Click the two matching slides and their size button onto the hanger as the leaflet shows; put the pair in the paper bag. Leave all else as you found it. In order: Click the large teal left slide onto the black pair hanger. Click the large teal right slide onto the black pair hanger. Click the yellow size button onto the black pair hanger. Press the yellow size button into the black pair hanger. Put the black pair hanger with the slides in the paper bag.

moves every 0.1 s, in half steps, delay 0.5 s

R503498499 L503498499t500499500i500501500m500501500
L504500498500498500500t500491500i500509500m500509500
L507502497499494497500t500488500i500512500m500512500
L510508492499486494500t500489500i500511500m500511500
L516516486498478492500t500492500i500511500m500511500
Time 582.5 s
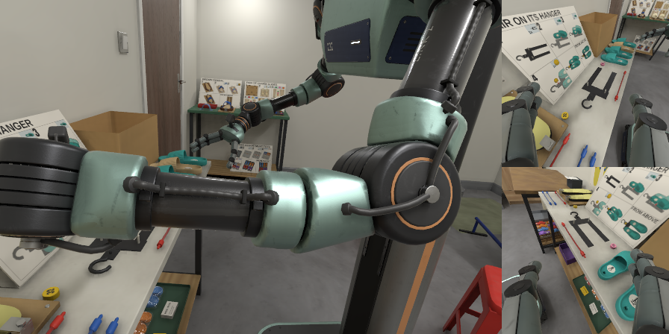C520 R468578471448549430415480549126t500425646i512574647m488574647e569515529 L432560349460547579590502544126t500575645i512426647m488426647e534534318

L520522482497470489500t500493500i500504500m500504500
L523524481497466489500t500494500i500504500m500504500
L523524481497464489500t500501500i500501500m500501500
L523526481496464488500t500497501i500508500m500508500
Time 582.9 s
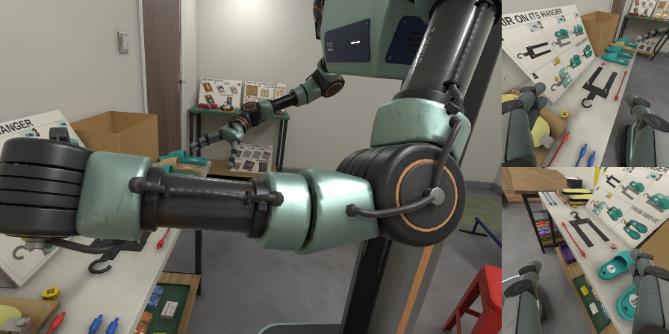C520 R468578471448549430415480549126t500425646i512574647m488574647e569515529 L433560348459547578589501546116t500567646i512434647m488434647e535535317

L523526481497464486500t500500499i500503500m500503500
L521526480497466486500t500498500
L521526480496466488500t500485500i500510500m500510500
L521526480496464488500t500499500i500499500m500499500
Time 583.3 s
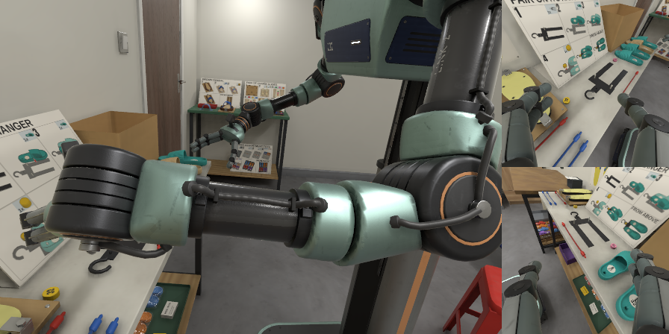C520 R468578471448549430415480549126t500425646i512574647m488574647e569515529 L436566344447553566576495565097t500557646i512443647m488443647e545537316

L523524481497464489500t500494500i500504500m500504500
L523524481498464487500t500506499i500494500m500494500
L521526480497464486500
L521526480497464486500
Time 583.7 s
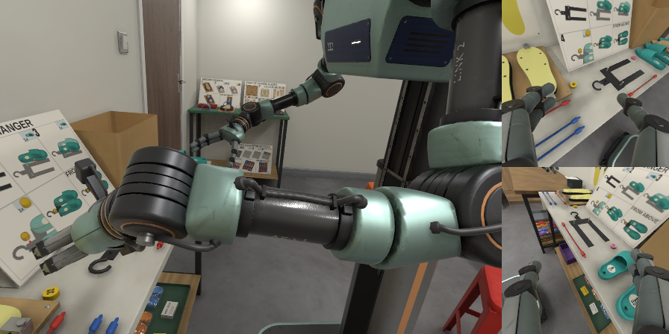C520 R468578471448549430415480549126t500425646i512574647m488574647e569515529 L440572340437560550556491582092t500556646i512447647m488447647e555538316

L520526482497464486500
L520526482497464486500t500501500
L519524481496464488500
L521526480496464488500
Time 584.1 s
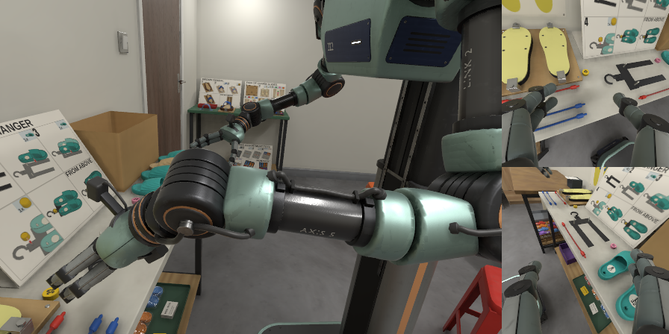C520 R468578471448549430415480549126t500425646i512574647m488574647e569515529 L445577335432567531532489594086t500552646i512449647m488449647e563540319

L520524482496466488500
L518522483496470488500
L513516487496476491500
L510510492499484494500
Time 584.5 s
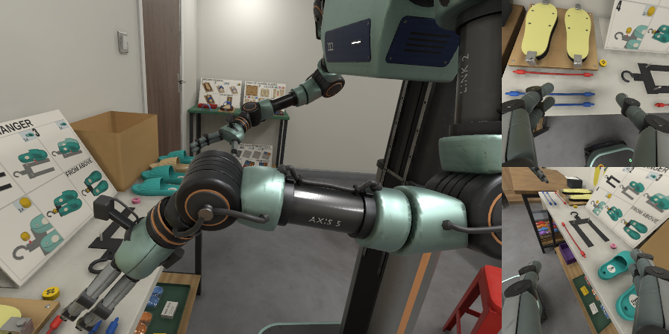C520 R468578471448549430415480549126t500425646i512574647m488574647e569516529 L448583331434574512506489599092t500555646i512446647m488446647e566542325

L506504494499492497500
hold
hold
hold
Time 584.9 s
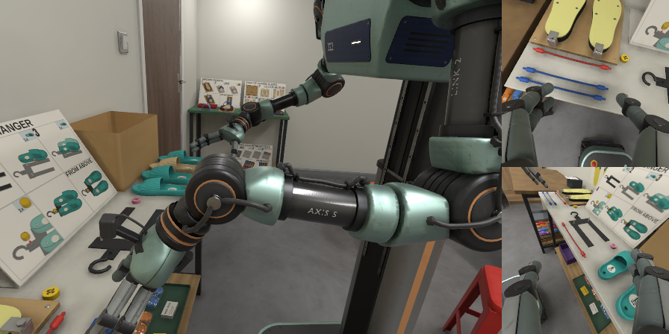C520 R468578471448549430415480549126t500425646i512574647m488574647e569516529 L452588327439579496484492598092t500555646i512446647m488446647e567544332

hold
hold
L503498499
hold
hold
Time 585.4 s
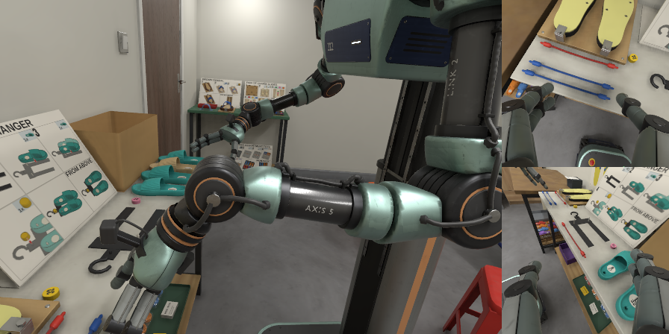C520 R468578471448549430415480549126t500425646i512574647m488574647e569515529 L453590326441581491476494597092t500555646i512446647m488446647e567544335

L503498499
B500497497
B500490490
B501479480
B501468471
B501458461
B501449453
B501443446
B500436440
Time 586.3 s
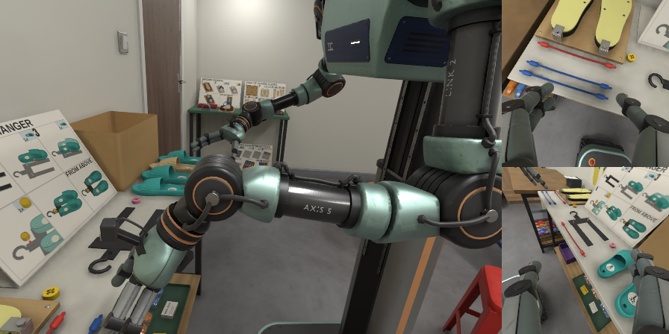C520 R469578473447549431416480550126t500425646i512574647m488574647e570516530 L452590328441581492478493597092t500555646i512446647m488446647e566544336

B499433436
B499431435
B499429433
B500431434
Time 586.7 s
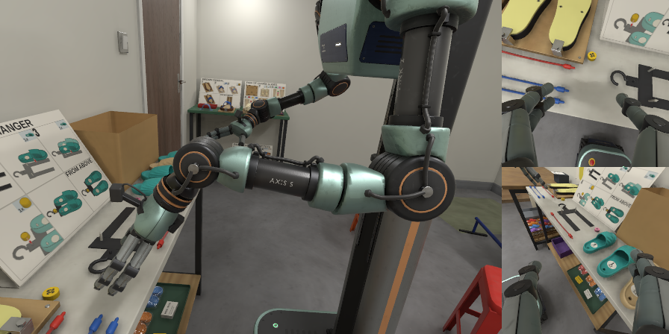C520 R474578500440549436421480558126t500425646i512574647m488574647e581515546 L442590358441581498488493599092t500555646i512446647m488446647e556544354

B500433436
R501498498 B500438441
B500442446
B500451453
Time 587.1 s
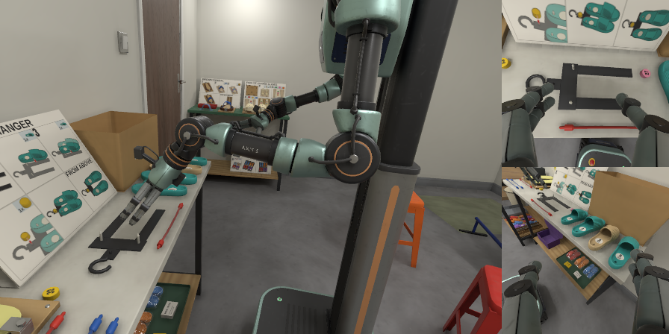C520 R491578544430549448433480572126t500425646i512574647m488574647e604515570 L434590410442581509506493600092t500555646i512446647m488446647e545544385

B500459461
B501468469
B501480480
B500490490
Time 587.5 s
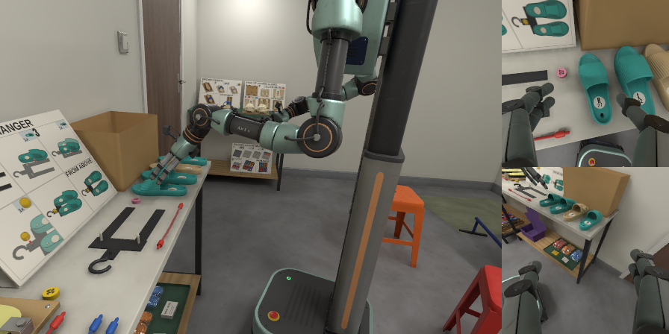C520 R513578581422549460446480582126t500425646i512574647m488574647e632515590 L434590459444581518522494597092t500555646i512446647m488446647e540544419

hold
hold
hold
hold
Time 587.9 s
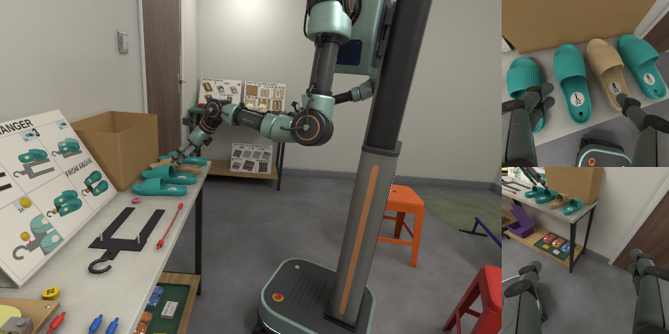C520 R537578610417549472458480588126t500425646i512574647m488574647e652515599 L442589499447581526536494593092t500555646i512446647m488446647e540544441

hold
hold
hold
hold
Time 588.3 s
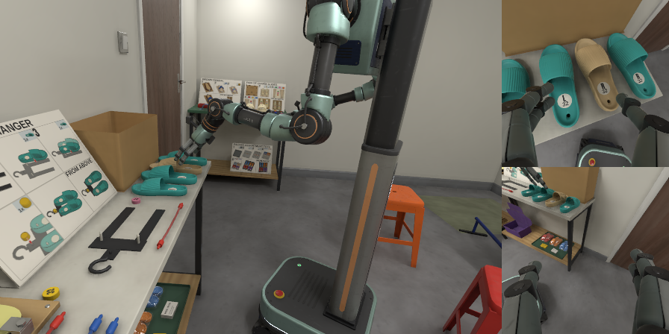C520 R539578612417549473459480589126t500425646i512574647m488574647e655516600 L442590503447581527537494593092t500555646i512446647m488446647e540544444

L500500493498496499500
L501504487497490498500
L502508478496480495500
L501510468494472494500
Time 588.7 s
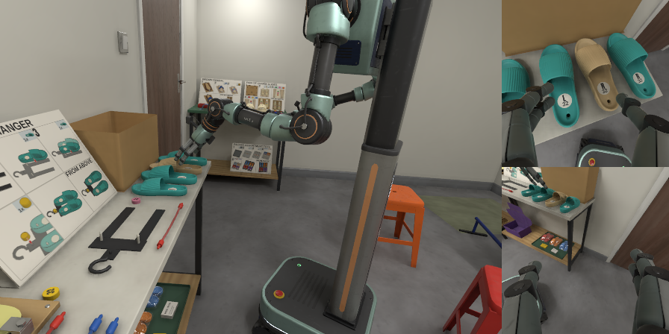C520 R539578612417549473459480589126t500425646i512574647m488574647e655516600 L442590503447581527537494592092t500555646i512446647m488446647e540544444

L499510464493470493500
L499512464491470492500
L500510474493476493500
L501504484495486497500
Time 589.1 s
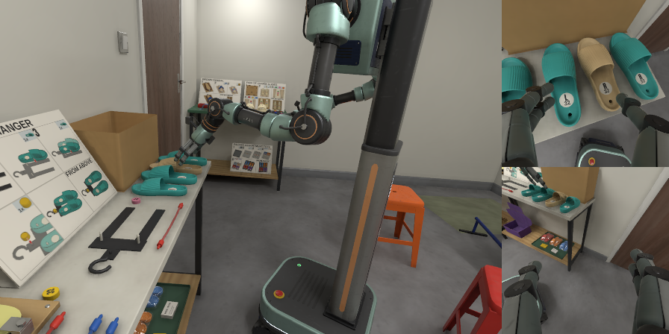C520 R539578612417549473459480589126t500425646i512574647m488574647e655516600 L442590502447581524534494594092t500555646i512446647m488446647e540545445

L501502491498494499500
hold
hold
hold
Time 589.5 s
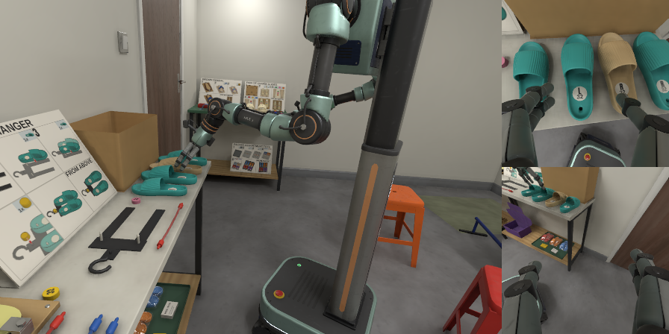C520 R539578612417549473459480589126t500425646i512574647m488574647e655516600 L442593495448585509514498599092t500555646i512446647m488446647e540545447

hold
hold
hold
L497504501t500495500i500504500m500504500
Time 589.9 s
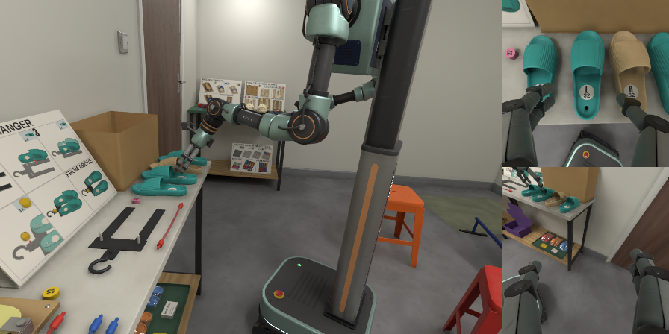C520 R539578612417549473459480589126t500425646i512574647m488574647e655516600 L442594493449586504508500600092t500555646i512446647m488446647e539545448

L494512501500498500500
L490526505
L487538506499498502500t500498500i500504500m500504500
L487542506i500504500m500504500
L491540504t500499500i500504500m500504500
L494534501t500497500i500504500m500504500
L499528497t500497500i500504500m500504500
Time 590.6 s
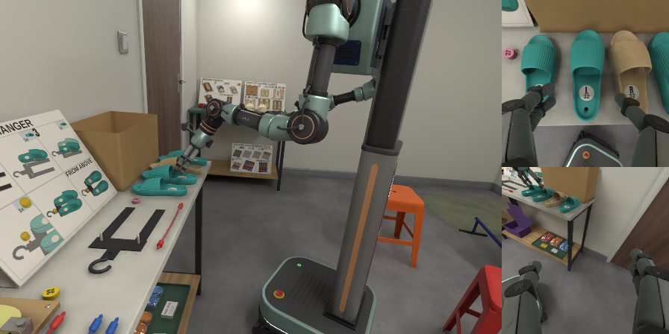C520 R539578612417549473459480589126t500425646i512574647m488574647e655516600 L441595493449586504508500600088t500553646i512447647m488447647e539545449

L502520497t500497500i500504500m500504500
L501512498t500497500i500505500m500505500
L501504498t500497500
Lt500497500i500505500m500505500
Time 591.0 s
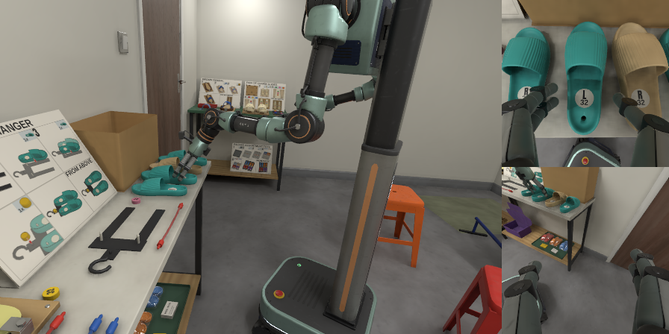C520 R539578612417549473459480589126t500425646i512574647m488574647e655516600 L438604495448586503506501600080t500550646i512452647m488452647e537545453

Lt500496500i500505500
Lt500495500i500505500
Lt500495500i500505500m500505500
Lt500495500i500505500
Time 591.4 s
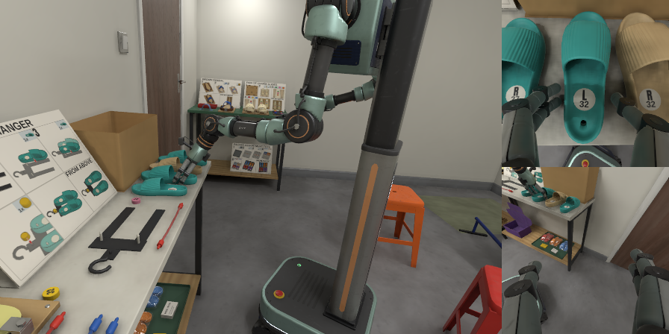C520 R539578612417549473459480589126t500425646i512574647m488574647e655515600 L438608495448586503506501600074t500547646i512456647m488456647e536545454

Lt500495500i500501500
Lt500501500m500505500
Lt500499500i500501499m500501500
Lt500491498i500509498m500507499
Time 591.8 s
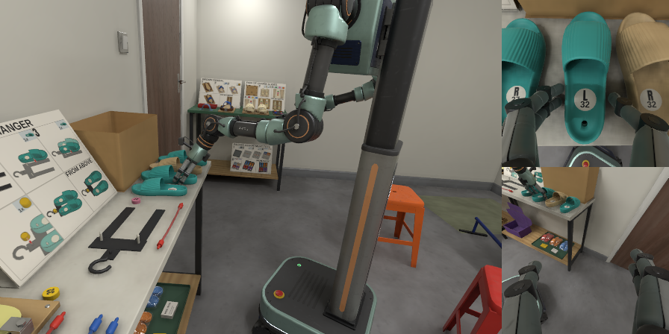C520 R539578612417549473459480589126t500425646i512574647m488574647e655516600 L438608494448585502506501600066t500542646i512462647m488457647e536545454

Lt500480496i500516497m500514499
Lt500475494i500520496m500520498
L503500499i500522495m500516498
L503494499t500476494i500526494m500515498
L504482498i500527494m500515498
L508458498t500477493m500514497
